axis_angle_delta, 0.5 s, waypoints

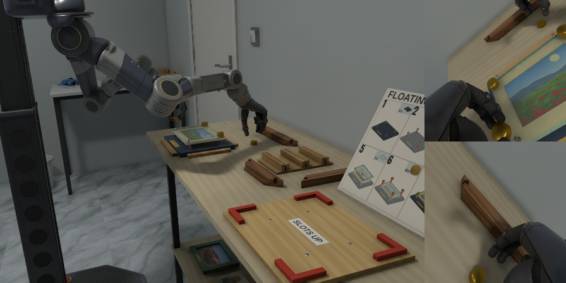R 678 -108 54, -1 0 -100, 96 26 -1, 43, tips 15 18 125, 23 76 125, 6 76 125, -10 41 66, -21 39 60. L 433 90 98, 0 0 -100, -100 -1 0, 18, tips 17 -30 124, 24 -64 125, 7 -63 125, -10 -43 56, -22 -42 51. Base. Camera 46 -1469 463, 31 91 -28, 94 -34 -5

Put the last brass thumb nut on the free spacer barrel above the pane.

right position: 0.2 0.2 -0.6; rotation: 0.04 -0.37 0.93 1.6; gripper: 4.2; thumb: 0.0 0.0 0.0; index: 0.0 0.0 0.0; middle: 0.0 0.0 0.0; ring: 0.0 0.0 0.0; little: 0.0 0.0 0.0
left position: -0.3 -0.3 -0.6; rotation: -0.01 0.02 -1.00 1.0; gripper: 0.3; thumb: 0.2 -1.7 -0.6; index: -0.1 0.9 -0.2; middle: 0.0 0.9 -0.4; ring: 0.0 0.0 0.0; little: 0.1 0.1 0.1
base: 0.0 0.0 0.0
